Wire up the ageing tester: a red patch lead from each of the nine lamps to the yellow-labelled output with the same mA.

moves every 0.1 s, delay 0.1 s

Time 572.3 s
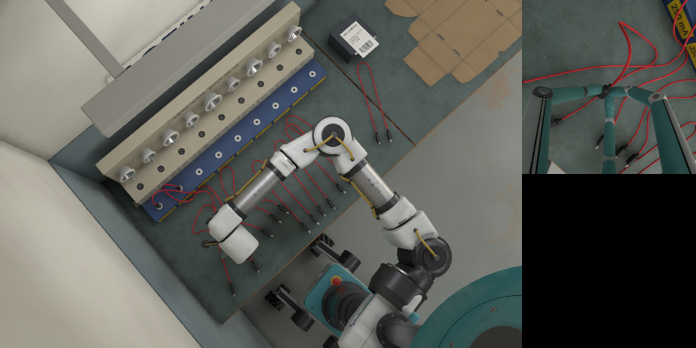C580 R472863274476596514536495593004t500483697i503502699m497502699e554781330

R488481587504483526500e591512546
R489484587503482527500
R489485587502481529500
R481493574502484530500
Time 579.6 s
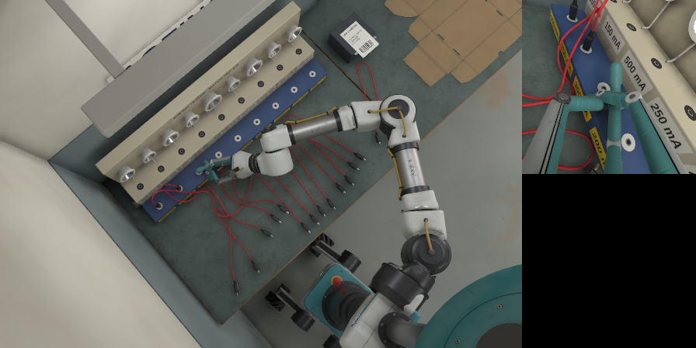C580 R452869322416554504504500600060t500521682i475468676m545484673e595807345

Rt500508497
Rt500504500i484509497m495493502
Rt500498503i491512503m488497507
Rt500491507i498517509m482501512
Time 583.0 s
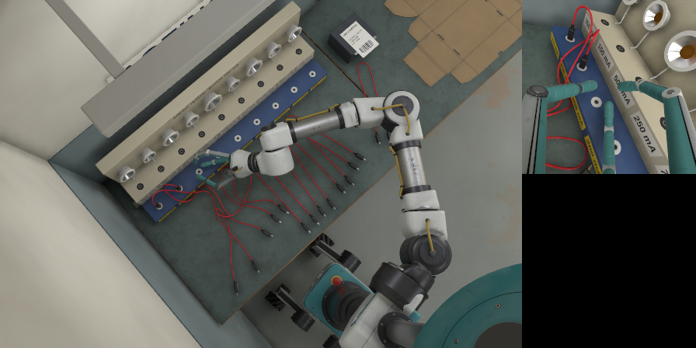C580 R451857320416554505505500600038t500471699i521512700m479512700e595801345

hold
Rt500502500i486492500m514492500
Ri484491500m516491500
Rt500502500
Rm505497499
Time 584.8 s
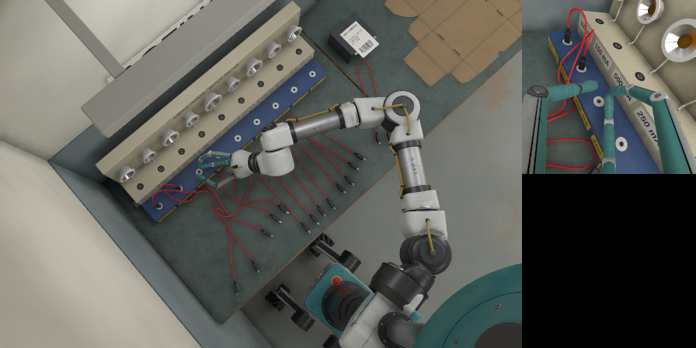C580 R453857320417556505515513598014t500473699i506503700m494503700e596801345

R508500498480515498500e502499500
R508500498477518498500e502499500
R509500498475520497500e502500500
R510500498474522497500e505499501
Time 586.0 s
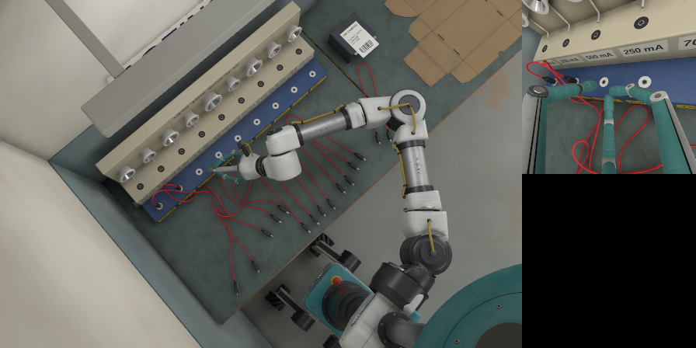C580 R465859320428568511569571511014t500473699i506503700m494503700e599800345

R518500497468536498500e506499501
R518500498468536498500e505498500
R518500498469536499500e505498500
R518499498470536499500e505499500
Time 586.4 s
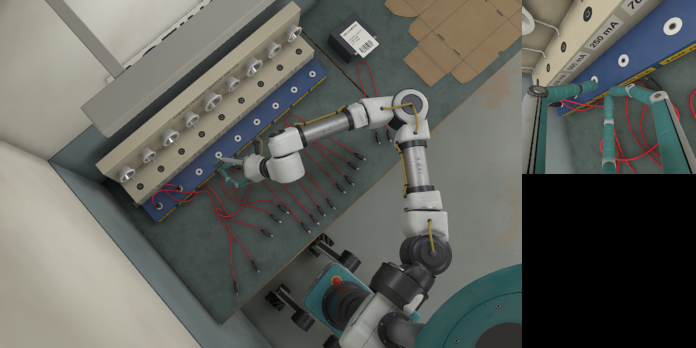C580 R471860320433573513563565458014t500473699i506503700m494503700e600799346

R518499497472536499500e506499501
R518499497473536499500e504499500
R518499497475536500500e504499500
R517499497476535500500e504499500
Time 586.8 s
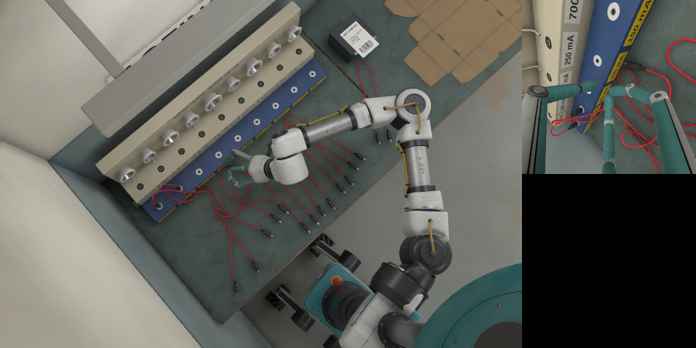C580 R477861319439578515537545419014t500473699i506503700m494503700e601798346

R516499498478533500500e504500500
R515499498479531500500e505500500
R515499498481529500500e505500500
R514499498483527501500e505500500
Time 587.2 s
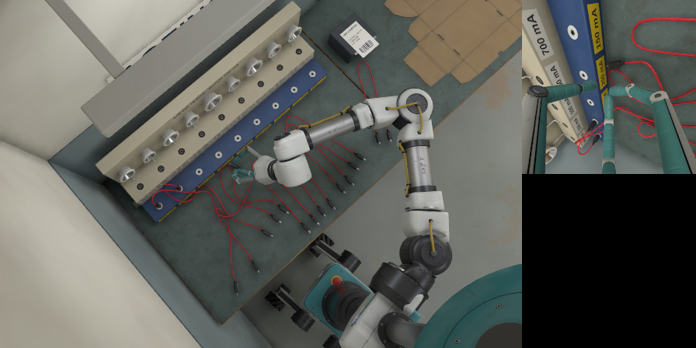C580 R483861319445582517504523403014t500473699i506503700m494503700e602798346

R513499498486525501500e504500500
R512498498488523501500e504500500
R510498498489520500500e503499500
R509498498491517500500
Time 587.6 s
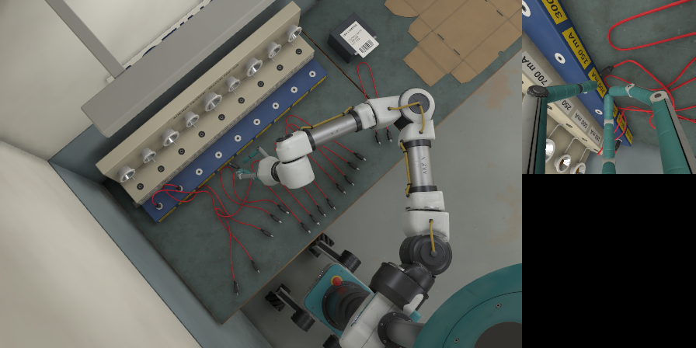C580 R487861319448583519477508403014t500473699i506503700m494503700e603797346

R507499498492514500500
R505498498495510500500
R503498498496507501500
hold
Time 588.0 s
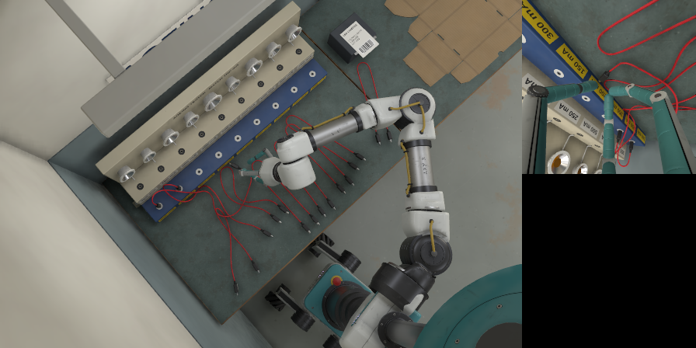C580 R489861318451585519465501406014t500473699i506503700m494503700e603797346

R501499499499502500500
hold
hold
hold
hold
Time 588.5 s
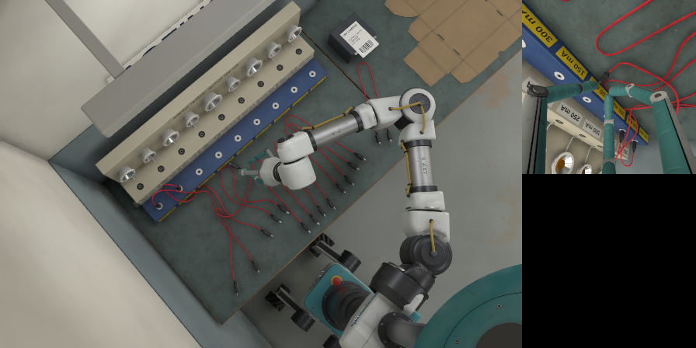C580 R489861319451585519463500407014t500473699i506503700m494503700e603797346

hold
R500499499
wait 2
R492509502500499500500
R484520506
R476531508500498500500
R473535509500498500500e484515499
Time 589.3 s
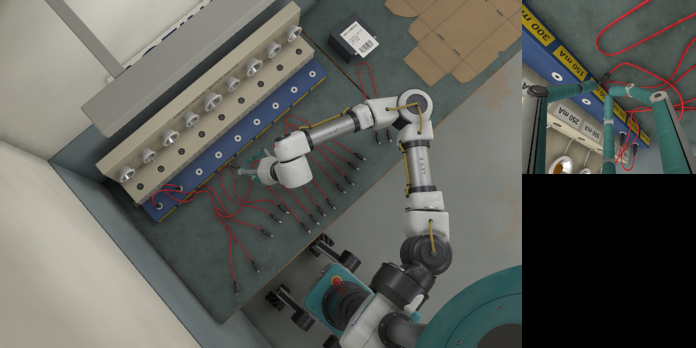C580 R485866321451585519464500407014t500473699i506503700m494503700e601800346

R478531507
R485526505501499501500
R492520502501499501500
R497516500
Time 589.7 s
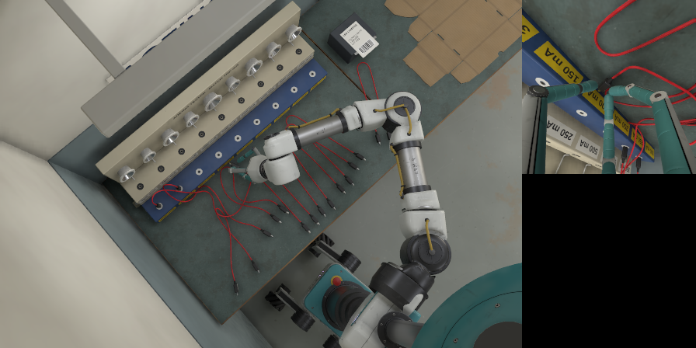C580 R479876323450585518466500406014t500473699i506503700m494503700e596804345

R499510499
hold
hold
Ri501500500
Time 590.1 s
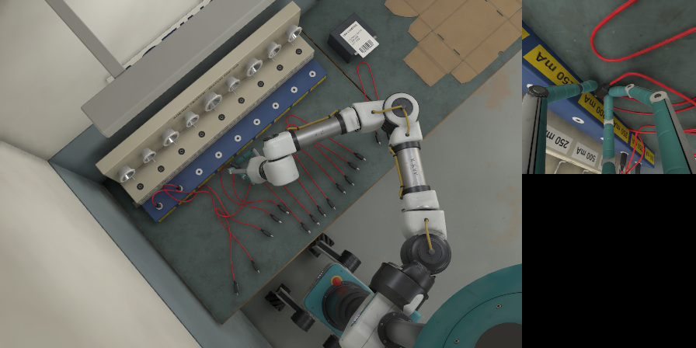C580 R479878323450585518466500406013t500473699i505503699m494503700e596805345

Ri502500501
Ri503500501
Rt500505500i497498501m504498500
hold
Rt500505500
Rt500501500i499499500m503500499
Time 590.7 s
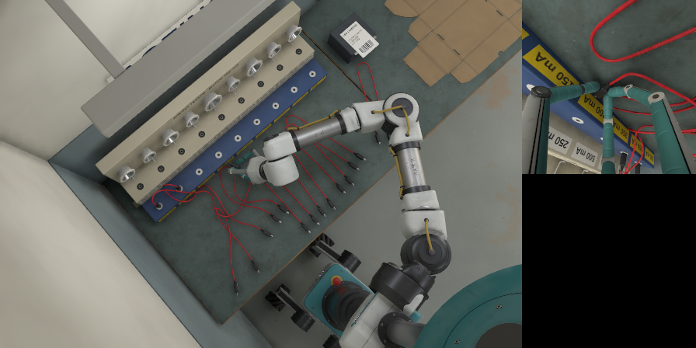C580 R479878323450585518466500406009t500478699i503502700m493502701e596805345

Rt500517494i479488489m524488488
Rt500534486i460477473m543477472
R502495498t500538483i453473466m549473465
R506486496t500529488i461477474m541478473
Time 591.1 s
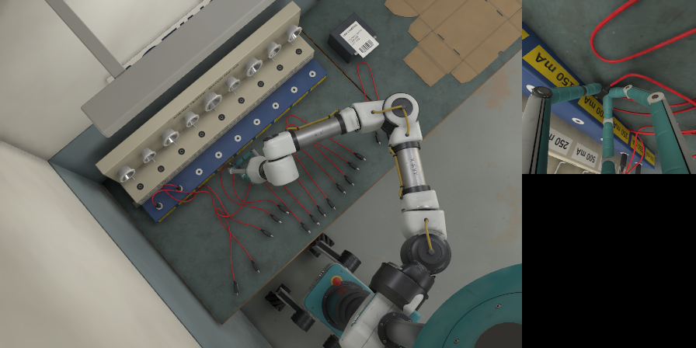C580 R479879323450585518466500406004t500482697i501502699m495501699e596805345

R512471494
R520456492e518480502
R525445491e522475502
R528439489e525473502
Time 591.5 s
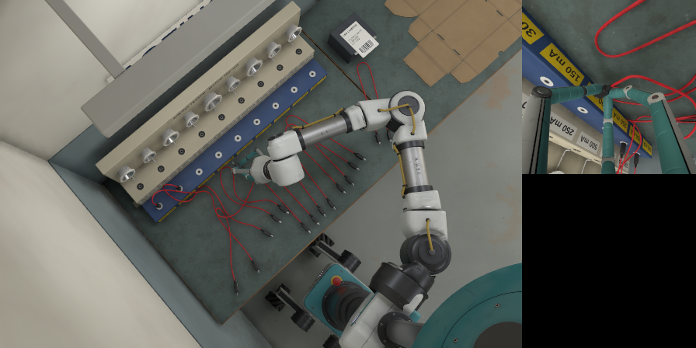C580 R484867321450584518466500406004t500482697i501502699m495501699e601800346

R527444489
R522453491
R515467493t500533486i457474469m546475468
R508481496t500528489i462477474m542478473
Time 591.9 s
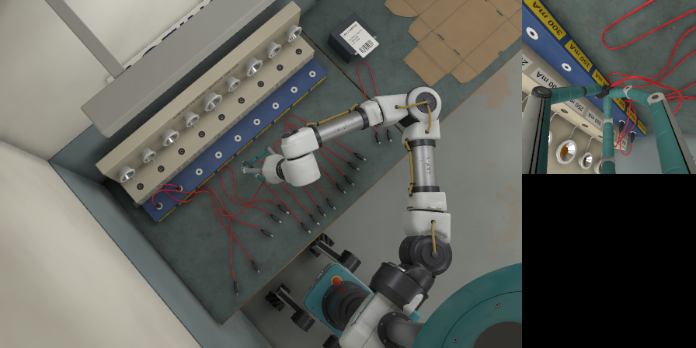C580 R492851318450584518466500406004t500482697i501502699m495501699e607793346

hold
R501497498
hold
hold
hold
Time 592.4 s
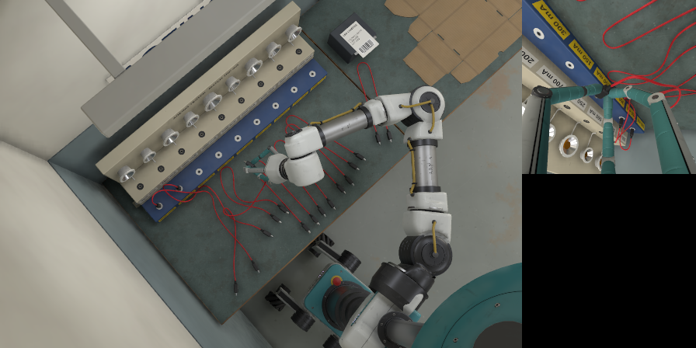C580 R493849318450585518466500406004t500482697i501502699m495501700e607793346

R500499499500499499500
R499499499500498499500
R499499499499496498500
R498499498499494498500
R497499499499491498500
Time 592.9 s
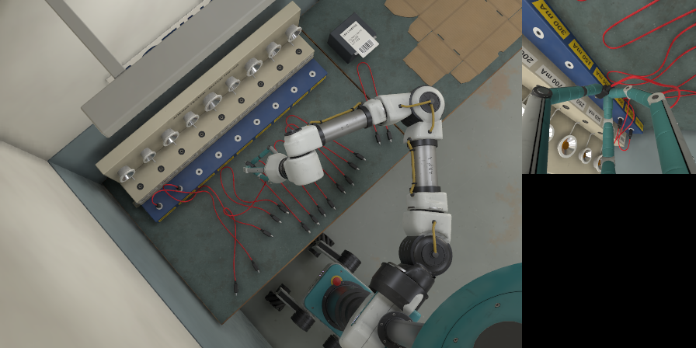C580 R493849318451585516469500405004t500482697i501502699m495501700e607793346

R497499499499489497500
R496499500498487496500
R496499499498485495500
R495499499498483494500
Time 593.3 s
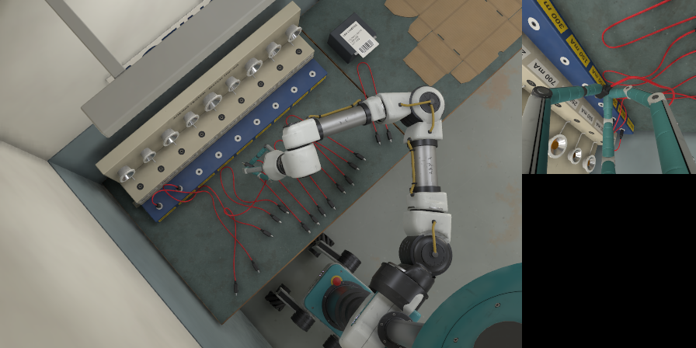C580 R492849318452588509481499402004t500482697i501502699m495501700e607794346

R494499499498480494500e492500499
R494499499499478493500e488499499
R493499500499475492500e484497499
R493500499500473490500e477497499
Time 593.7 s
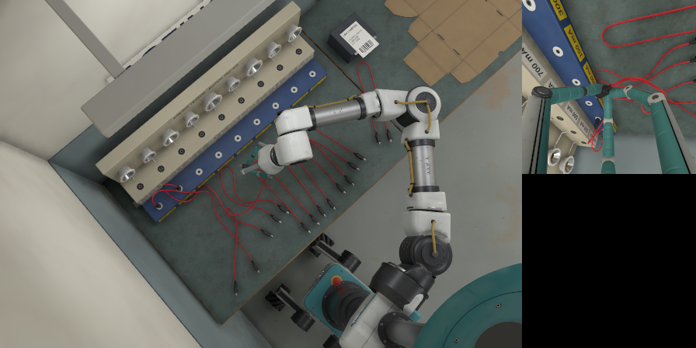C580 R490850317459591497503498400004t500482697i501502699m495501700e603793346

R492500500500470489500e468494497
R491499499502466487500e463491496
R491498499503463487500e456487493
R491499499505460486500e450485490
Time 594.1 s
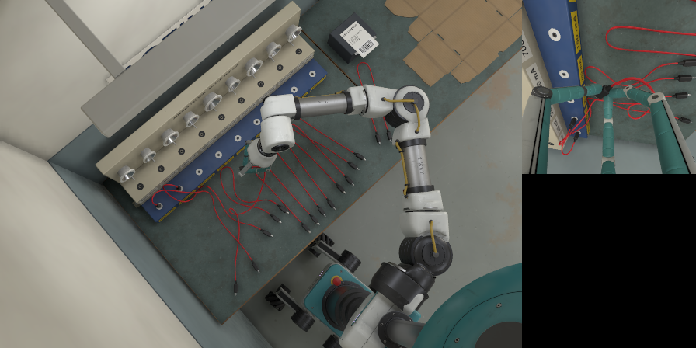C580 R489850317474595485537495407004t500482697i501502699m495501700e592790345

R490499500508457485500e446484486
R490499499511453485500e443484482
R490498499513450486500t500530488i460475472m544476471e444484479
R490499499516447487500t500535485i455473467m548474466
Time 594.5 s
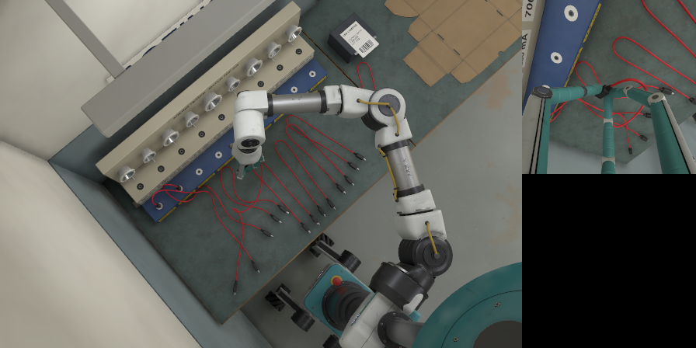C580 R487851317499599486576492435004t500482697i501502699m495501700e573785340

R490498500519443489500t500534486i456473468m548474467
R489499500522440491500t500535485i455473467m548474466
R488498500525436495500t500539482i451470461m553471460e480486487
R488499500526434499500t500538483i452471463m552472462e496490496
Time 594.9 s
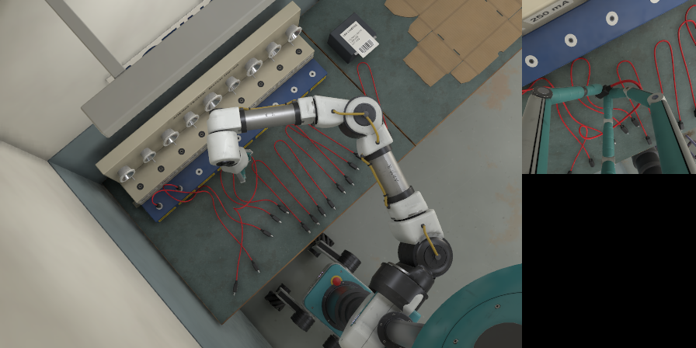C580 R484851319512599512599489491004t500483697i501502699m495501699e561779333

R488499500525435504500t500530488i460475472m544476471e512498506
R488498501523439507500e524504513
R489498500520444510500e536509519
R489499499517447512500t500535485i456472467m549474466e545514522
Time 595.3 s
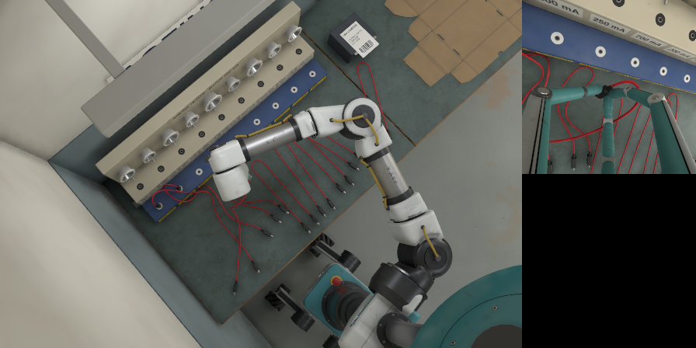C580 R479851322489591540581485556004t500483697i501502699m495501700e566779336

R489499499513452514500t500539482i451470462m553471460e552520523
R490498499510457514500t500538483i452470463m552472462e555523522
R492498499508462513500t500531488i460475472m544476471e553524518
R492498498506468512500t500528489i463476475m542478473e548524514
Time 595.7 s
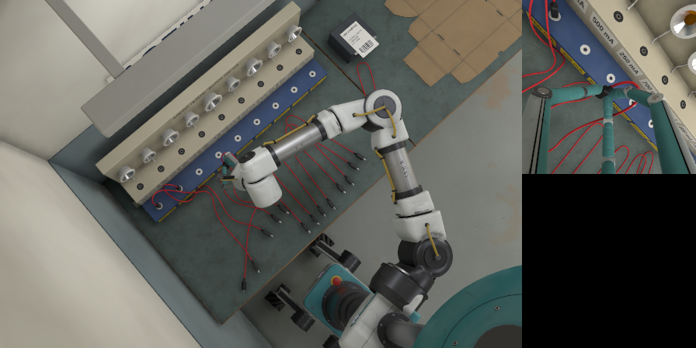C580 R473850322454580538544483588004t500483697i501503699m495501700e583785342

R493498498504473510500e542521510
R494499498502478509500e536519507
R495499499502482507500e531517506
R496499499501486506500
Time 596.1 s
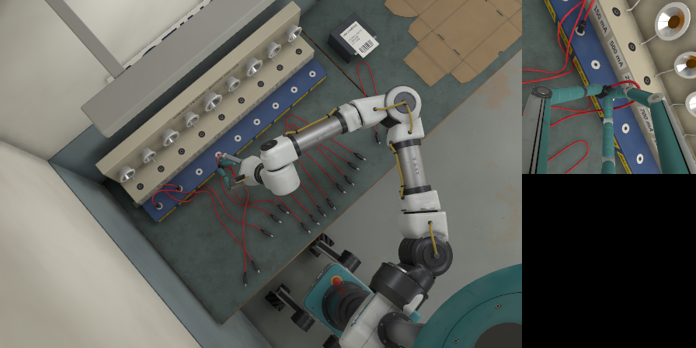C580 R469849321436572525517482597004t500483697i501503699m495501700e595791345

R497499498501489505500
R498498498500492504500
R499498498500494502500
hold
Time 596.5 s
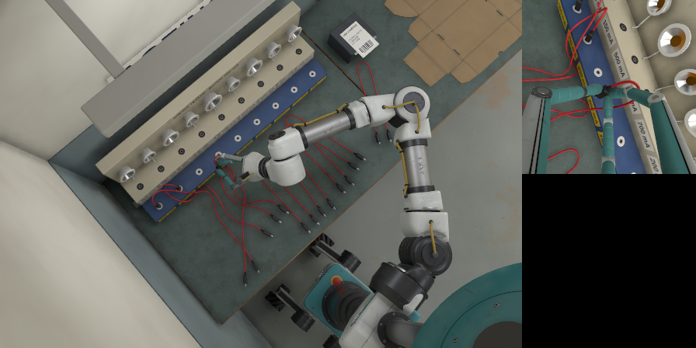C580 R468849321429569517506482598004t500483697i501503699m495501700e599793346

hold
hold
hold
R491503499500500503500
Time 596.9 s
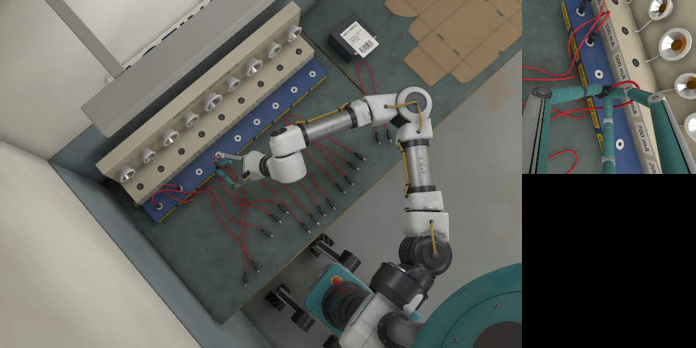C580 R468849321429568516504482598004t500483697i501503699m495501700e600793346

R481507499500499506500
R470512500500499509500
R464514500501498511500
R465515499501498511500
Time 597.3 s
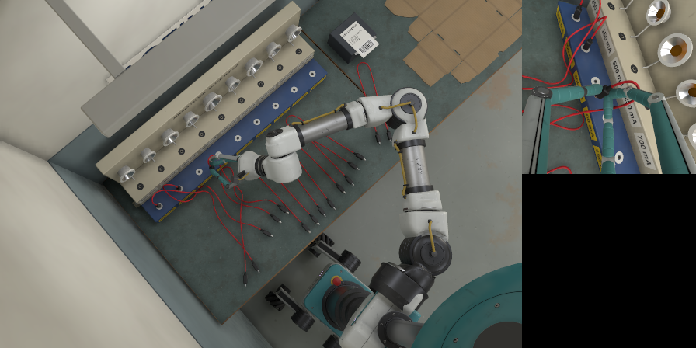C580 R459852321423562515505482598004t500483697i501503699m495501700e596798345

R470515499501498510500
R480515499500499508500
R489515499
R496510499500500503500
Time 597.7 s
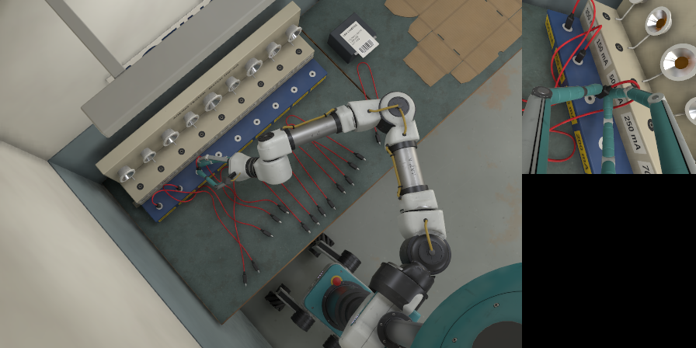C580 R451857321418555514505482598004t500483697i501503699m495501700e592804345

R499505498
hold
hold
R500499499
hold
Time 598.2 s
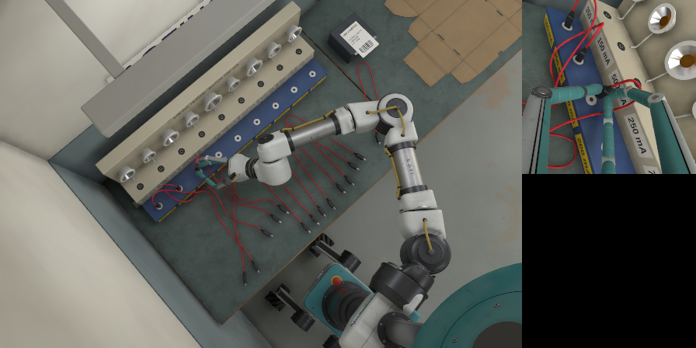C580 R450858321417554514505482598004t500483697i501503699m495501700e592805345

R500501499501500500500
R500503498503500501500
R499505498504500501500
R499506497504500500500
R499506498504500500500
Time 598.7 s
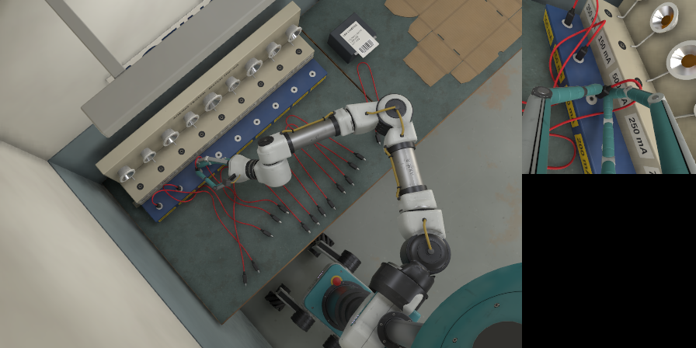C580 R450860321417553516505479598004t500483697i501503699m495501700e591807344

R500506498
R501505499
R501505499
R500505499
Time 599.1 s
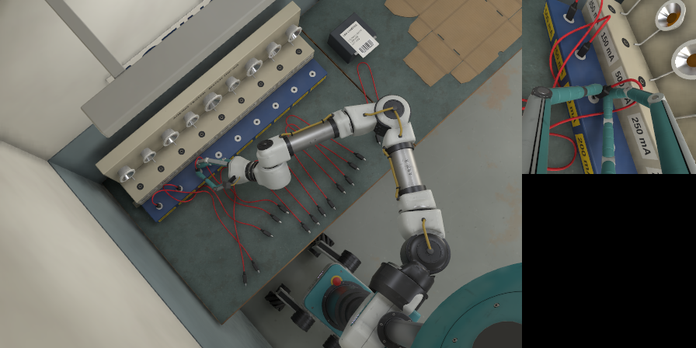C580 R450862322417553517505476597004t500483697i501503699m495501700e591808344

R500507499
R500508499t500530488i460475472m544476471
R501510500t500535485i455472467m549474466
R500510501t500539482i451470461m553471460
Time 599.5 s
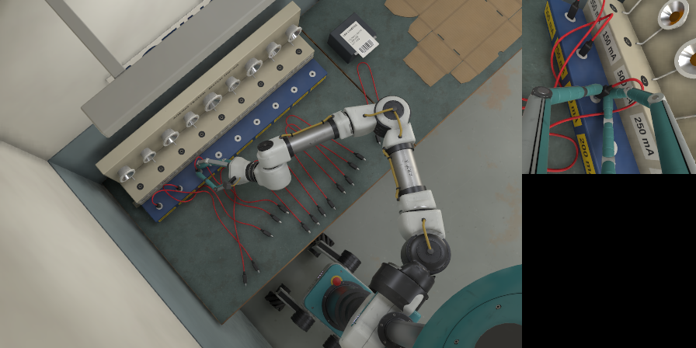C580 R450863321416552517505476597004t500483697i501503699m495502700e591809344

Rt500540481i449468459m555470458
R500508501
hold
hold
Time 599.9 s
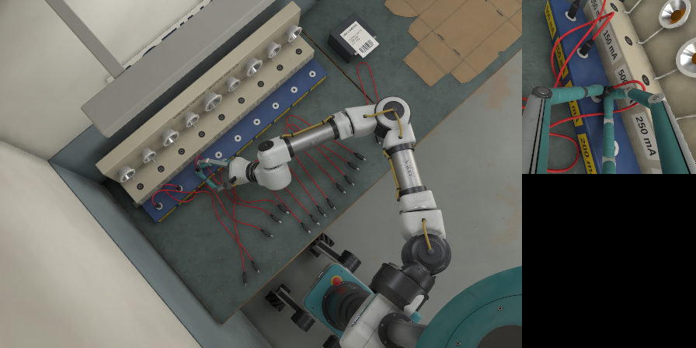C580 R450864321416552517505477597004t500485696i501504699m495502700e591809344

R500507499
R501507498502501499500
R501508498
R500509499
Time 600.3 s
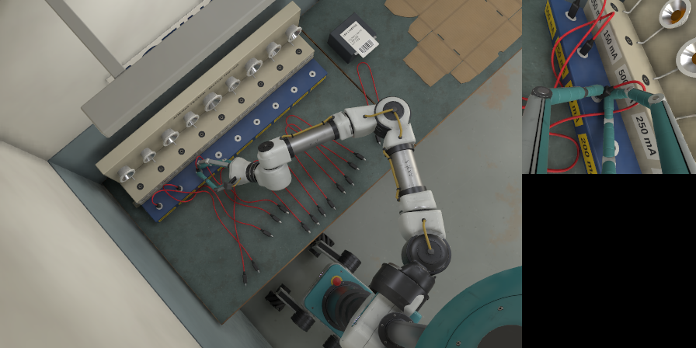C580 R450864321416551518505476597004t500485696i501504699m495503700e591810344

R500510499501500498500
R500512500
hold
hold
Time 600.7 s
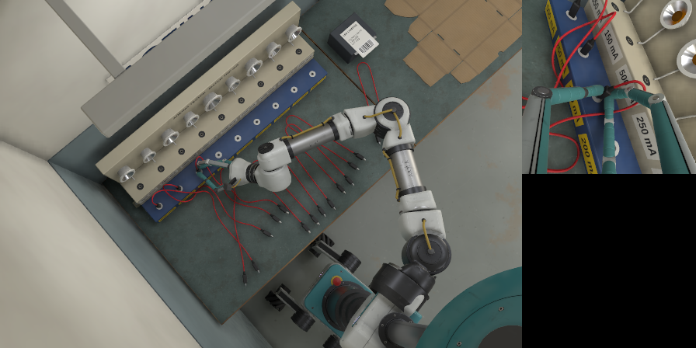C580 R450864321416551518505475597004t500485695i501504699m495503700e591810344

hold
R500511499501500499500
R500512498502500499500
R501514498
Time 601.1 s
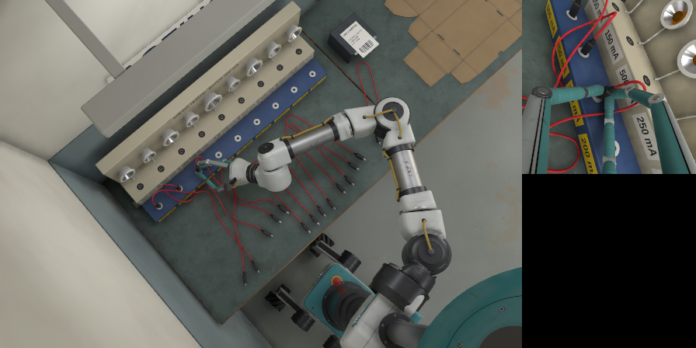C580 R450864321416551518505474597004t500485695i501504699m496503700e591810344

R501515499501501498500
hold
Rt500537483
hold
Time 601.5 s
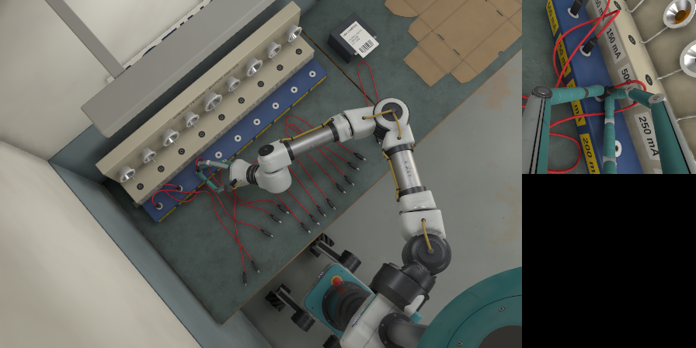C580 R450865321416551519505474596004t500486695i501505699m496503700e591811344

hold
R500507499
R500503499e499495500
R499500499
R500497499m554468457
hold
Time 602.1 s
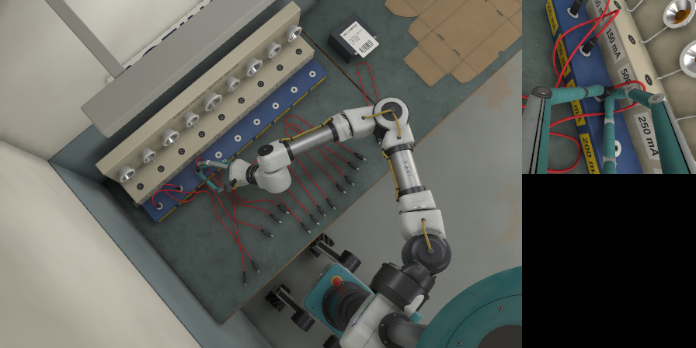C580 R450865321416552519505474596004t500485695i501504699m495503700e590809344

hold
hold
Rt500505497i480485488m524486487
Rt500490501i505499501m499500500
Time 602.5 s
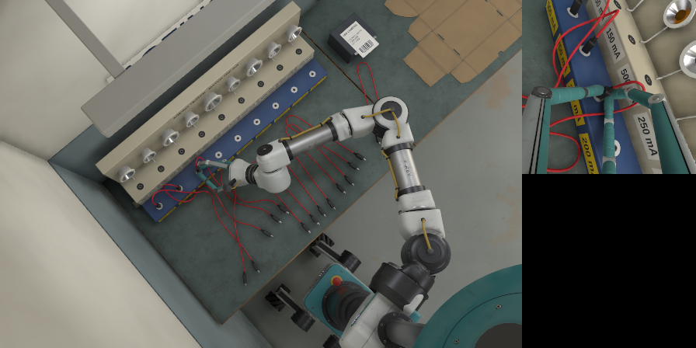C580 R450865321417552519505474596004t500485695i501504699m495503700e590809344

Rt500488500
Rt500490500
Rt500498501
Rt500504502i501497500m502500499
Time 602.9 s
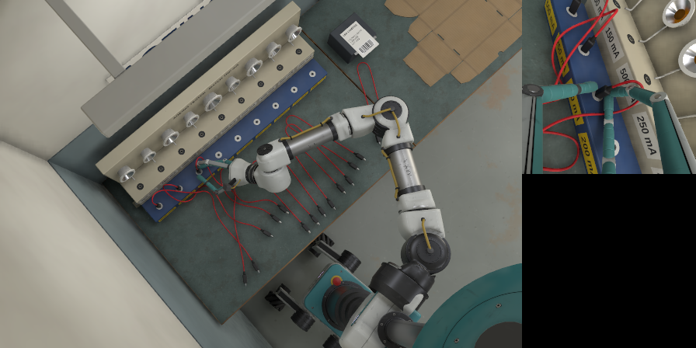C580 R450865321417552519505473596016t500472695i505505700m493504700e590809344

Rt500506501i502496499m503499498
Ri502494498m503498497
Rt500502500i502493498
Ri502492499
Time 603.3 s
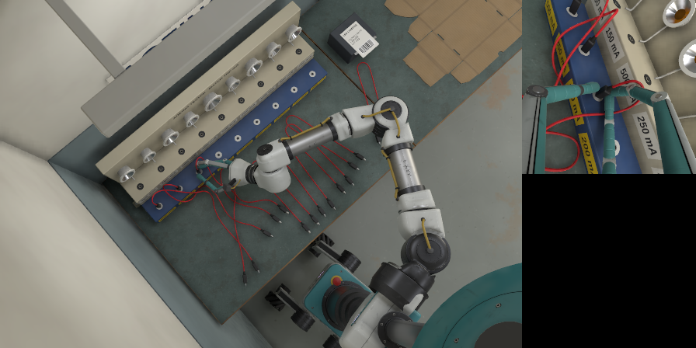C580 R450865321417552519505473596011t500478697i506504699m495503698e590809344

Ri500493499m502498500
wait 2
Ri498501501m499501501
R504494497498500498500i497502502
R513487496494501495500i496502501
